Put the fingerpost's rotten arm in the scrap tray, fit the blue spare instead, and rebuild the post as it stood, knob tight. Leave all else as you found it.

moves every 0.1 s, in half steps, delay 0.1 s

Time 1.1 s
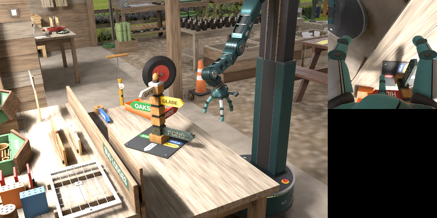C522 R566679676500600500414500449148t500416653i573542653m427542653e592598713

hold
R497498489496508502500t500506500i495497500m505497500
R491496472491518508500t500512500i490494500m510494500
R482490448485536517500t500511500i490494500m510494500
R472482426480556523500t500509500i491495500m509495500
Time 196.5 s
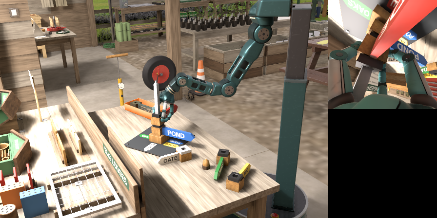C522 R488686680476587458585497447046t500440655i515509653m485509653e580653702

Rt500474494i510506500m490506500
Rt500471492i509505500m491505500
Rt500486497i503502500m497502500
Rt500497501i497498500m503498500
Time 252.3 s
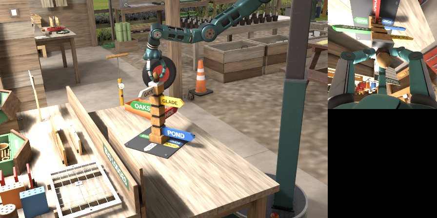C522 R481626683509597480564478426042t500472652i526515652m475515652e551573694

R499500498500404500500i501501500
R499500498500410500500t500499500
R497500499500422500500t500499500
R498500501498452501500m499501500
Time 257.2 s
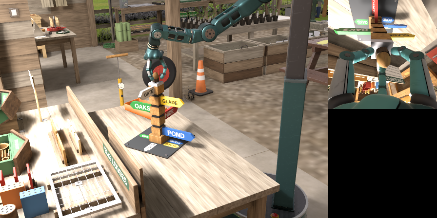C522 R481626683507598479557479421046t500469652i528516652m473515652e552573693

R497500499500404500500
R499500498500410500500
R499498498499422503500
R499500498499452503500
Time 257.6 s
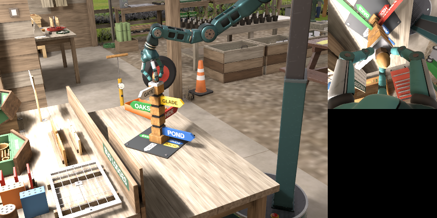C522 R481626682519597488593478470046t500469652i528516652m473515652e551573695

R500500500
hold
hold
R501500502t500502500i498499500m502499500
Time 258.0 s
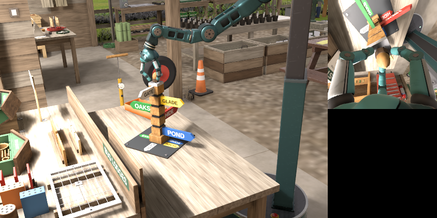C522 R481626682520598493598479498046t500469652i528516652m473515652e551573696

Rt500508500i493496500m504498500
R500500500500502500500t500504500i492495500
R500500500500504500500t500504500i496498500m504498500
R500500500500504500500t500504500i496498500m501499500
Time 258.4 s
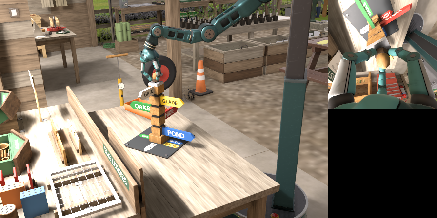C522 R481626682520598493598479497036t500474652i522513652m476514652e552574696

R500500500500510500500t500507497i491495496m509495496
R501500502500536500500t500517492i478487488m523487488
R501500502500566500500t500527485i467481476m534480476
R501500504500586500500t500528484i465480473m536479474
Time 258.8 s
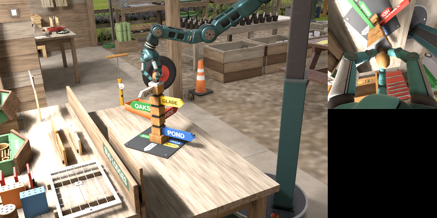C522 R481626683519598490597479484032t500477651i520512652m478513652e552574696

R503500503502594499500m534480475
R503500503502596499500m532482478
R503500503501598497500t500528484m530483480
R503500501501598497500i466480474
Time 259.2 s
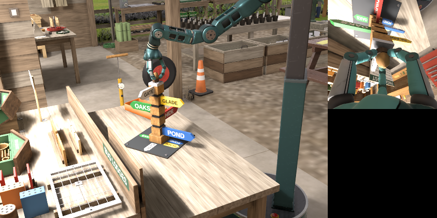C522 R482626683507597478558478422028t500477651i520511651m481511649e552574694

R503500501504596499500
R503500501504596499500
R503500501501596497500
R502500499501592497500
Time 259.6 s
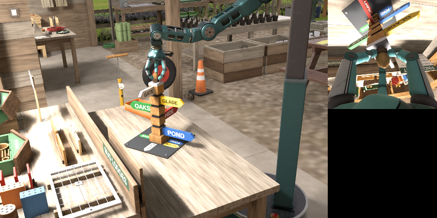C522 R482626683490597479491479403028t500477651i520511651m482511649e550571692

R503500501501580497500
R501500502501546497500t500528483i466479473
R501500502499516496500i466479473
Ri466479473m529483481
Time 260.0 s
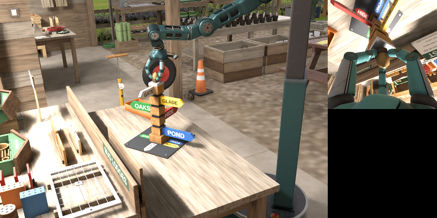C522 R482626682482597486449479416028t500477651i520511651m482511649e548565690

R500500504499500498500i466479473
Ri466478473
Ri466478473
Rt500522488i473483481m523487487
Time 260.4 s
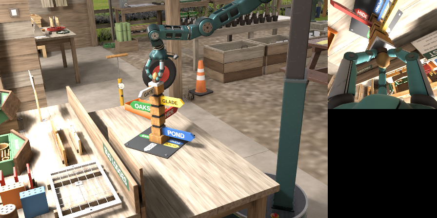C522 R482626682482597486448479417028t500478651i520511651m482511649e547564690

Rt500508497i490493496m508495497
R499500503499498498500t500499500i501500500m499500500
R499500503499494498500t500499500
R499500503499488498500t500498499i501501499m498501500
R499502503499462498500i501500499m497502500
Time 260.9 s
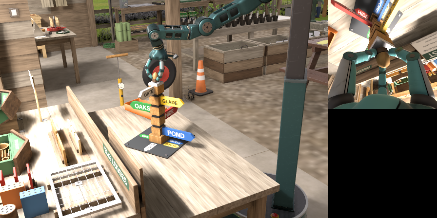C522 R482626683483598486450479416033t500476651i522513652m480512650e547564690

R499502503499432498500t500497500i501501499m498501500
R499500503500414500500m498501500
R498498501500406500500
R498500501500404500500t500498500i502501500
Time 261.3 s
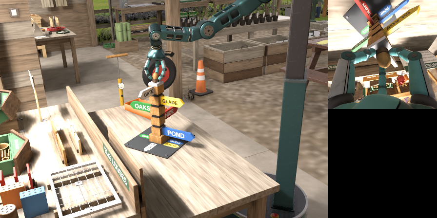C522 R482626683491598480489479403037t500473651i524514652m478513650e549568691

R496500500498404501500t500498501m499501501
R496502500500402500500
R497500499500402500500m499501501
R499500498500404500500t500499500i501501500m498501501
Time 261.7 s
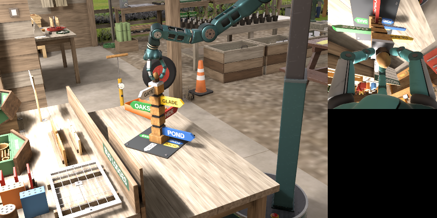C522 R481626683509598480564479426041t500471652i526515652m476514651e552573693

R499500498499404503500t500498500i501501501m498501501
R497500499499410503500m498501501
R497500499500422500500m498501501
R497498499500454500500
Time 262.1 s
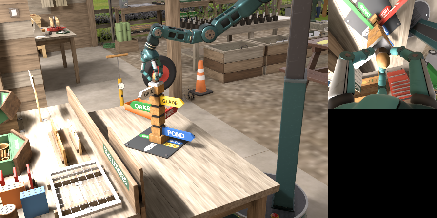C522 R481626682519598489595479477044t500469652i527515652m474515652e552574696

R500498500500484500500
hold
hold
Rt500502500i497499500m502499500
Rt500507500i496497500m504498500
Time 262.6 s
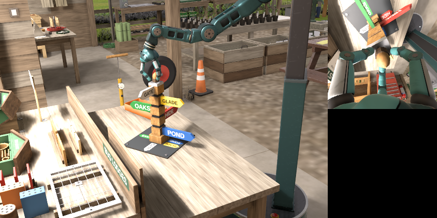C522 R481626682521598493598479498045t500469652i527515653m473515652e551573696

R500502500500502500500t500509500
R500502500500504500500t500504500i495497500m504498500
R500500500500504500500t500499500i495497500m504498500
R503500501500510500500m504498500
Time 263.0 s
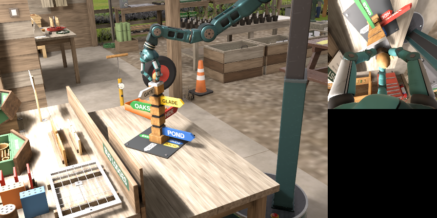C522 R481626682521598493598479496035t500475652i522513653m477513652e551573696

R503500503500536500500t500507498i493496497m507496497
R501500504500566500500t500520492i478487487m522487488
R501500502500586500500t500524489i473485482m527484483
R503500501500594500500t500521490i475486484
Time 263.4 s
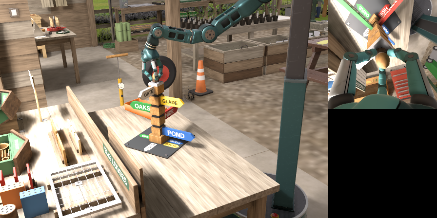C522 R481626683518598487593479470031t500476652i519511652m479512652e552574696

R503498501502596499500t500522489i474485483m528484482
R502498499502596499500t500524488i472484481m530483480
R502498499502598499500t500526487i470483479m532482478
R502498499500598500500t500525487i470483479
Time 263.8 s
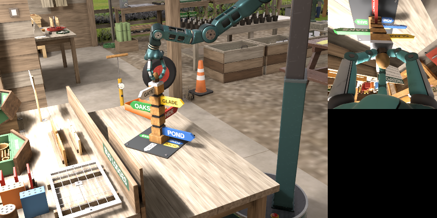C522 R482626683503598478543479412029t500477652i519511652m479512652e552574693

R502498499500596500500i470484480m531482479
R500498500499596498500t500524487i471484480
R500498500499590498500
R500498500499580498500i471484481m530483480
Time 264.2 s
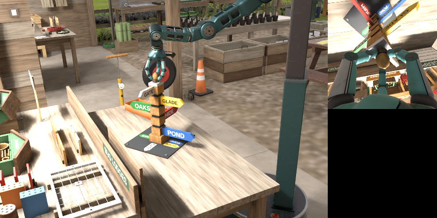C522 R482626683488598481474479406029t500477652i519511652m479512652e550569691

R498498501499548498500
Ri470484480m531483479
R497498503500502500500i470484480
Ri470485480m531483479
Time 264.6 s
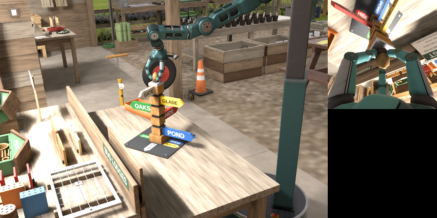C522 R482626682484598486448480417029t500477651i519511652m479512652e547563690

Rt500519491i477488486m524487486
Rt500507497i492496496m509495496
R497498503498498501500t500499500i501500500m499500500
R497498503498496501500t500499500
R497498503497488499500t500499500i501501500m499501500
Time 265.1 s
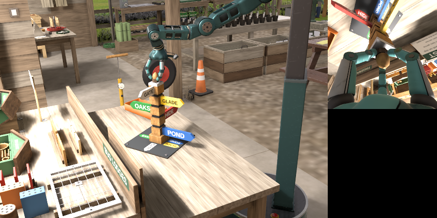C522 R482626682483598486449479417033t500476652i521512652m478513652e547564690

R497500503499460498500t500498500i501500500m498501500
R496500501500432500500t500495500i504502500m496502500
R498500501498414501500t500494500i505503499
R498500501500408500500t500496500i505503499m497502500
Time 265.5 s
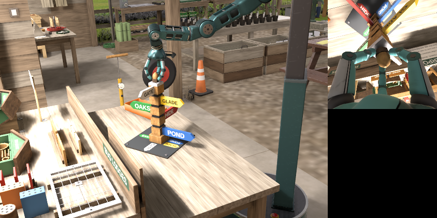C522 R482626683490598481482479404040t500472652i524514652m475514652e548567691

R496500501500404500500i503502500
R496500500500402500500i501500501
R497500499500404500500
R497500499500404500500
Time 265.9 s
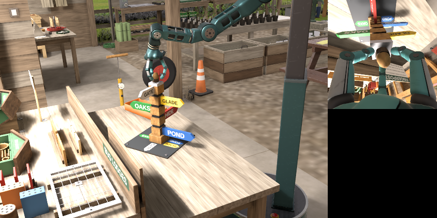C522 R481626683506598479550479416046t500469652i528516652m473515652e551572693

R497502499500404500500
R499500498498404501500
R499498498498410501500
R497500499499422503500
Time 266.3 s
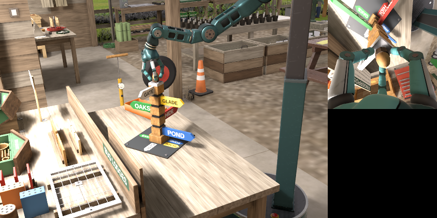C522 R481626682519597487593478470046t500469652i527516653m473515652e552574695

R498500501501454502500
R501500502500484500500
hold
R500500500500500500500
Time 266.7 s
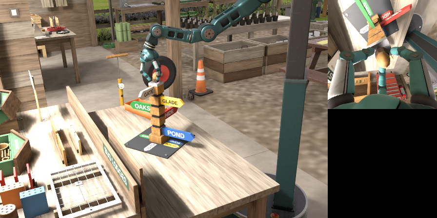C522 R481626682521598493598479498046t500469652i527516653m473515652e551573696

hold
Rt500502501i497498500m501499501
Rt500507501i495497500m506496501
R503500501500502500500t500504500m504498500
Rt500506500i495497500m505497500
R500500500500502500500t500502500i498499500
